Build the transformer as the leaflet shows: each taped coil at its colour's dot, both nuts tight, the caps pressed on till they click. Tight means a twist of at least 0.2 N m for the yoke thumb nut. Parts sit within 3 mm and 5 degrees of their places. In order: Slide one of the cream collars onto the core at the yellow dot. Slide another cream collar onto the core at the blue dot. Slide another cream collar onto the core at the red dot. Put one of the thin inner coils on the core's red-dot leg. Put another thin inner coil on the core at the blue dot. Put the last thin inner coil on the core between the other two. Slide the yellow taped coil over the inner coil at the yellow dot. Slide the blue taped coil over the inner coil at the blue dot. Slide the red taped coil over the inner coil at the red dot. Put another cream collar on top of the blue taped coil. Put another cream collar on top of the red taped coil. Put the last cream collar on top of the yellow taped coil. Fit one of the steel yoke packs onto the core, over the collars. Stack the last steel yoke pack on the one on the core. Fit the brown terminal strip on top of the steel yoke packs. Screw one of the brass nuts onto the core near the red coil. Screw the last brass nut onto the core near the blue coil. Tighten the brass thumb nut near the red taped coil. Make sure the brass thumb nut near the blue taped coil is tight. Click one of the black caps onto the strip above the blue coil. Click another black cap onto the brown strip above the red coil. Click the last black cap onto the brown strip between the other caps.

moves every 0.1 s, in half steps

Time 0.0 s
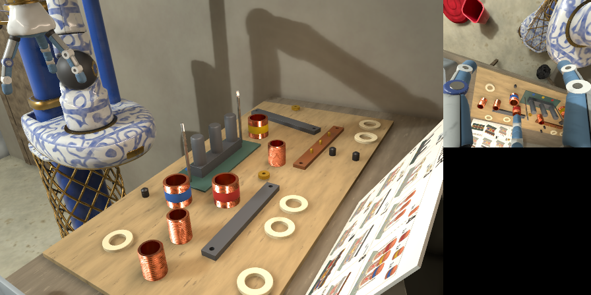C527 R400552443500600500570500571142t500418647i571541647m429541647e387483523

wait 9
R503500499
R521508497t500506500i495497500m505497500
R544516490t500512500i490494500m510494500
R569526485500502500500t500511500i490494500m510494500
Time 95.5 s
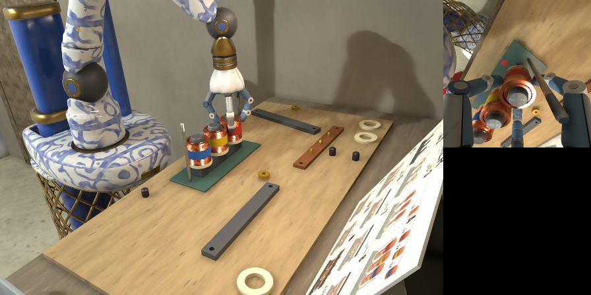C527 R494600476500600500589500454057t500465642i532519641m468519641e430488477

Rt500499501
hold
R500486500t500498500
R500464500t500498499i501500500m499500500
R500454493t500498498
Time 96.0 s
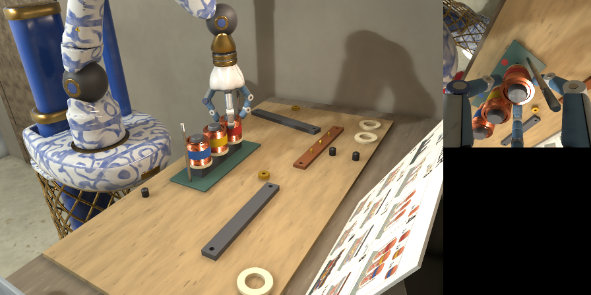C527 R494597476500600500589500454059t500463643i532519641m468519641e428487478

R500458478i502500500
R504466450500502500500m499500500
R505474422
R506484402499502502500
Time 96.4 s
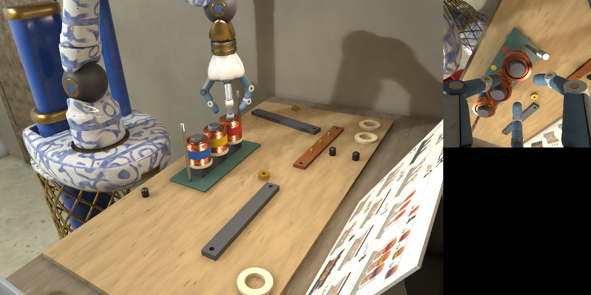C527 R494589466501600500588500453061t500461641i533519641m467519641e425486477

R508490391499504502500
R508496391
R506498387498504499500
R506502387498504499500
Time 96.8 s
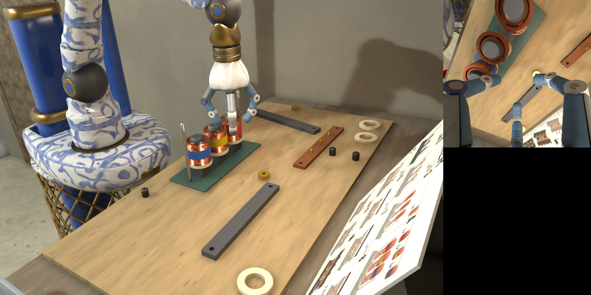C527 R496588443500600501587500451061t500462641i533519641m467519641e429488470

R508504388
R507508390497502501500
R507510390497504501500
R507510390498504499500
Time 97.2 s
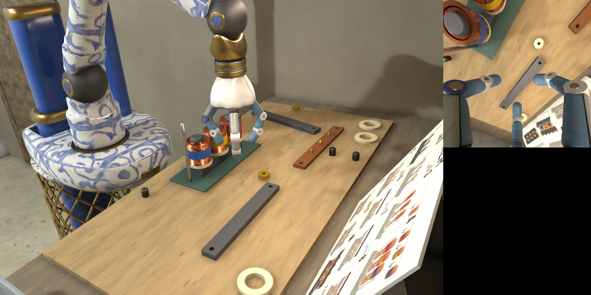C527 R497589422500600500586500449061t500462641i533519641m467519641e435494459

R508512391498504499500
R507516393498504499500
R508518391
R507520390498504499500
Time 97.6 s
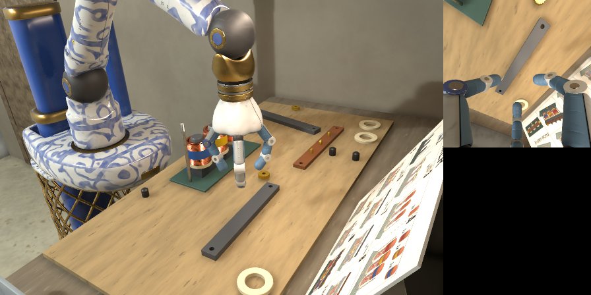C527 R498592399500600501585501447061t500462641i534519641m467519641e441503446

R507524393
R508528396498504499500
R508534396
R507544400498504499500
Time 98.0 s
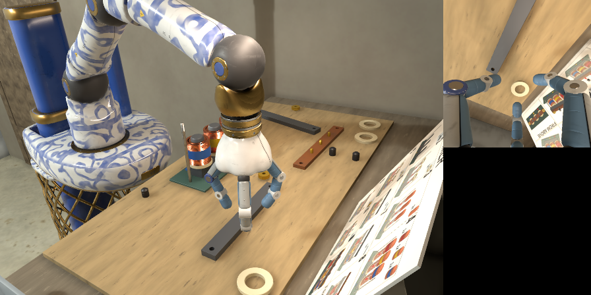C527 R499597376500600501583501445061t500462641i534519641m467519641e447518432

R507552414
R507556438
R504556467
R503540488
